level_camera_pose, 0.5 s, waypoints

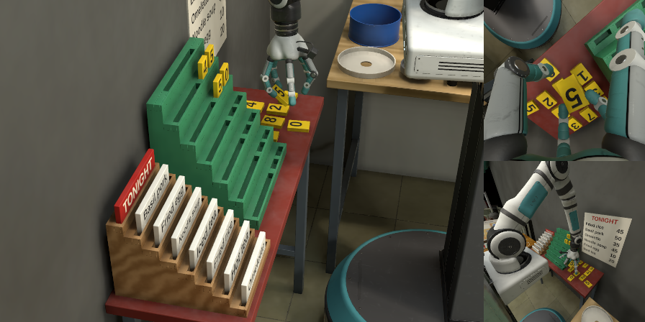R 110 1054 1805, 6 98 -17, -96 10 27, 67, tips 0 -39 145, 103 -33 138, 26 33 146, -27 33 146, -98 -32 140. Base. Camera 1191, -1 58 82, 100 1 0
R527763701506598483404510527067t500500500i500500500m500500500r500500500l500500500 B500500500

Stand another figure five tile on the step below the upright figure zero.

R513748683472596496407474528064i500500499m498500499r502500499 B500499500
